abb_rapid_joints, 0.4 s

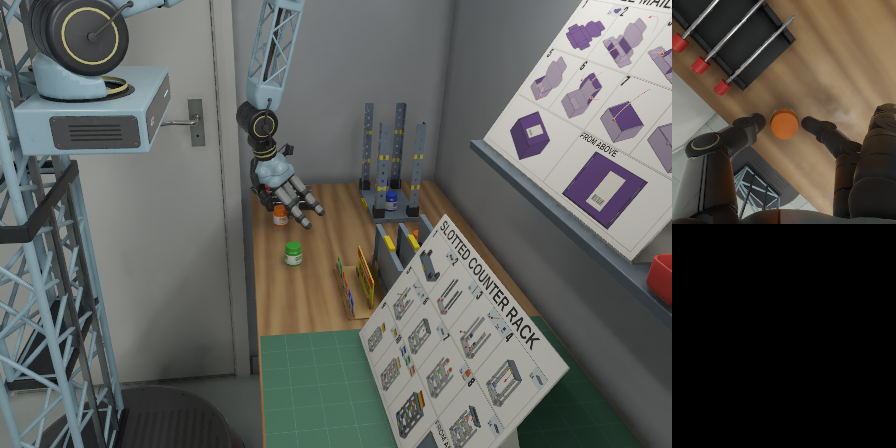R joints -31 60 10 132 13 -28 67, 422 320 847, 20 19 -96, 71 -70 1, 48, tips 0 -37 175, 30 120 161, 0 34 177, -30 122 160. Torso joints 715. Base. Camera 349 -1068 1509, 15 88 -45, 99 -15 3
MoveAbsJ [-30.7,60.0,10.1,131.7,13.1,-27.9,66.7], vmax, fine, tool0;
g_MoveTo 48.0;
Set_thumb [0.0,-37.0,175.5];
Set_index [30.3,120.2,160.9];
Set_middle [0.0,34.3,177.5];
Set_ring [-30.3,121.6,159.8];
Set_torso [715.3];
Set_base [0.0,0.0,0.0];

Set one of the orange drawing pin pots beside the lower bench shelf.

MoveAbsJ [-30.6,61.0,10.1,131.2,12.9,-28.5,66.7], vmax, fine, tool0;
g_MoveTo 46.5;
Set_thumb [0.0,-36.5,176.1];
Set_index [30.3,125.6,156.3];
Set_middle [0.0,33.8,178.3];
Set_ring [-30.3,125.5,156.8];
Set_base [0.2,0.0,0.0];
